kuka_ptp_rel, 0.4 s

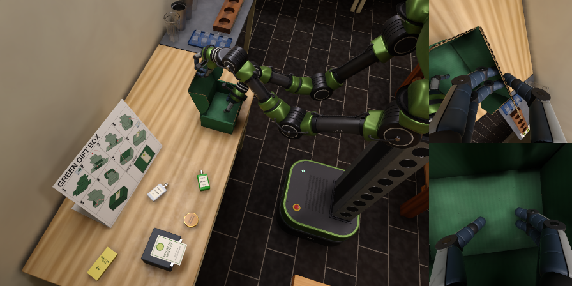R joints -16 29 82 30 -81 103, 687 -16 882, 36 -7 -93, -3 -100 6, 51, tips 0 -35 145, 12 32 147, -12 34 147. L joints -12 48 82 11 -62 163, 819 41 1137, 50 -11 -86, 75 -43 49, 0, tips 0 12 145, 12 -11 145, -12 1 142. Torso joints 577. Base. Camera 492 935 2089, 14 -51 -85, -95 -30 3

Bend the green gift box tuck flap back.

R: PTP_REL {A1 -0.01, A2 -0.05, A3 0.12, A4 -0.01, A5 -0.04, A6 0.03}
R: GRIP(65.3)
R: SET_middle({middle_x 0.0, middle_y -0.9, middle_z -0.1})
L: PTP_REL {A1 1.46, A2 -8.25, A3 1.71, A4 12.79, A5 17.38, A6 -13.15}
L: GRIP(0.0)
L: SET_middle({middle_x 0.0, middle_y -1.2, middle_z 0.4})
